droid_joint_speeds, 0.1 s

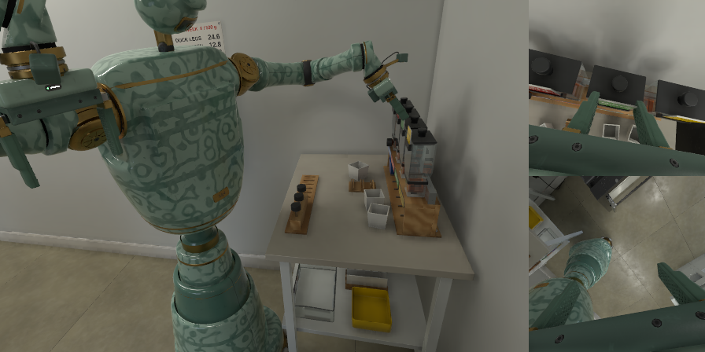R joints -39 99 88 132 -120 157 172, 250 -341 456, 0 0 -100, 0 -100 0, 110. L joints 38 78 -23 116 87 -100 84, 481 471 322, 54 23 -81, 40 -92 1, 49. Torso joints 388. Base. Camera 730 -490 610, -58 68 -45, 79 61 -10

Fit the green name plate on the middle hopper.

[0.00, 0.00, 0.00, 0.00, 0.00, 0.00, 0.00, 0.00, -0.05, -0.02, -0.02, -0.01, -0.08, 0.06, -0.01, 0.59, 0.000, 0.000, 0.000, 0.00]
